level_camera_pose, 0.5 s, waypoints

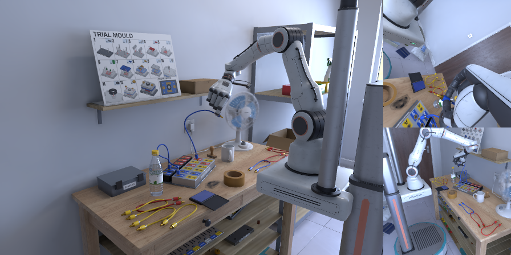R 123 302 1402, -37 93 -7, -18 -14 -97, 0, tips 25 54 154, 26 82 157, 9 64 89, -15 62 79, -32 60 72. Base. Camera 641, 0 25 97, 100 0 0
R531575601463593493482486403000t500500500i500500500m500500500r500500500l500500500 B500500500

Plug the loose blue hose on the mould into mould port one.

Rt506529482i505472481r499500500l501500500
